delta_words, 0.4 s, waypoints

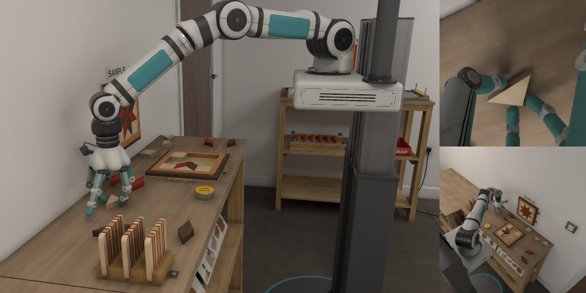R -292 443 954, 0 100 0, 100 0 7, 37, tips 0 -26 146, 113 -37 129, 16 21 147, -15 21 146, -111 -36 131. Base. Camera 465, 0 30 95, 100 0 0

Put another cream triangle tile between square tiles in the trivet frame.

R down 3 tipaway 0 open 1i500500500m500500499r500500500l498499498 B500500500
